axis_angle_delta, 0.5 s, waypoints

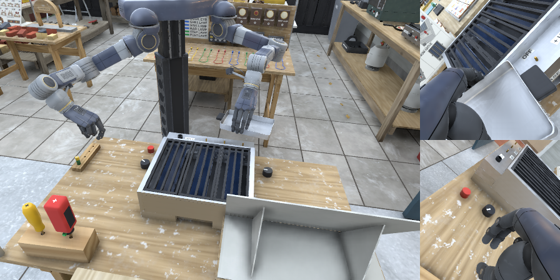R 320 -549 137, 0 1 -100, 56 83 1, 28, tips 15 26 124, 23 68 126, 6 69 125, -10 40 66, -22 39 60. L 566 -25 175, 1 0 -100, -59 81 0, 96, tips 16 20 119, 21 -114 120, 4 -112 123, -13 -111 120, -28 -104 102. Base. Camera 1248 -620 761, -66 44 -61, 53 85 4

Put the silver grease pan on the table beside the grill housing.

right position: -0.3 -7.7 -3.0; rotation: -0.12 0.00 -0.99 4.8; gripper: 2.8; thumb: 0.0 0.0 0.0; index: 0.0 0.0 -0.1; middle: 0.0 0.0 0.0; ring: 0.0 0.0 0.0; little: 0.0 0.0 0.0
left position: -4.5 -0.1 0.1; rotation: -0.01 0.03 -1.00 20.7; thumb: -0.4 -1.2 0.3; index: 0.0 1.3 0.5; middle: 0.0 1.0 0.2; ring: 0.1 1.0 0.3; little: 0.0 0.0 0.0
base: 0.0 0.0 0.0
